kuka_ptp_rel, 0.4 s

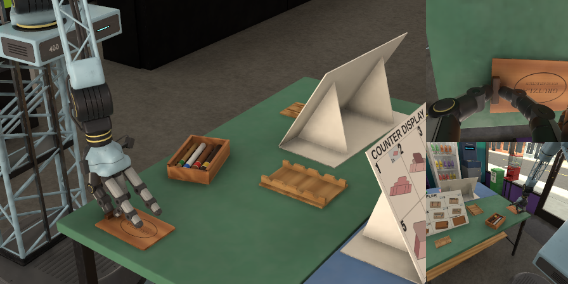R joints 32 49 2 110 4 15 -31, 609 -316 26, 10 -1 -99, 99 -8 11, 7, tips 0 -18 175, 30 122 159, 0 12 177, -30 120 161. Torso joints 605. Base. Camera 1597 -1250 893, -52 72 -46, 82 57 -4

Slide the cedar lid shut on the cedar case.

PTP_REL {A1 -0.01, A2 -1.24, A3 -0.03, A4 0.42, A5 -0.04, A6 0.78, A7 0.08}
GRIP(0.0)
SET_thumb({thumb_x 0.0, thumb_y 7.9, thumb_z -5.2})
SET_index({index_x 0.0, index_y -9.5, index_z 7.3})
SET_middle({middle_x 0.0, middle_y -11.0, middle_z -9.1})
SET_ring({ring_x 0.0, ring_y -9.3, ring_z 7.4})
